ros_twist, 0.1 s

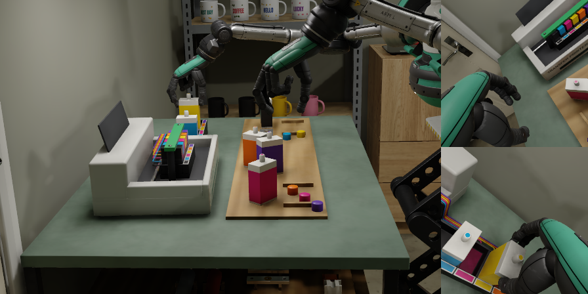R 706 -283 127, -1 -1 -100, 100 4 -1, 50, tips 15 12 124, 24 78 125, 7 78 125, -10 42 56, -22 41 51. L 431 299 248, 0 0 -100, -100 0 0, 43, tips 15 -18 125, 24 -76 125, 6 -76 125, -10 -40 66, -21 -39 59. Base. Camera 433 1466 528, 10 -95 -29, -99 -9 -4

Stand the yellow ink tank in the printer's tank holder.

right_twist: {linear: {x: 0.000, y: -0.003, z: -0.024}, angular: {x: 0.00, y: 0.00, z: 0.00}}
right_gripper: {position: 0.036}
right_thumb: {thumb_x: 0.000, thumb_y: 0.000, thumb_z: 0.000}
right_index: {index_x: 0.000, index_y: 0.000, index_z: 0.000}
right_middle: {middle_x: 0.000, middle_y: 0.000, middle_z: 0.000}
right_ring: {ring_x: 0.000, ring_y: 0.000, ring_z: 0.000}
right_little: {little_x: 0.000, little_y: 0.000, little_z: 0.000}
left_twist: {linear: {x: 0.000, y: 0.000, z: 0.000}, angular: {x: 0.00, y: 0.00, z: 0.00}}
left_gripper: {position: 0.043}
left_thumb: {thumb_x: 0.000, thumb_y: 0.000, thumb_z: 0.000}
left_index: {index_x: 0.000, index_y: 0.000, index_z: 0.000}
left_middle: {middle_x: 0.000, middle_y: 0.000, middle_z: 0.000}
left_ring: {ring_x: 0.000, ring_y: 0.000, ring_z: 0.000}
left_little: {little_x: 0.000, little_y: 0.000, little_z: 0.000}
cmd_vel: {linear: {x: 0.000, y: 0.000}, angular: {z: 0.00}}
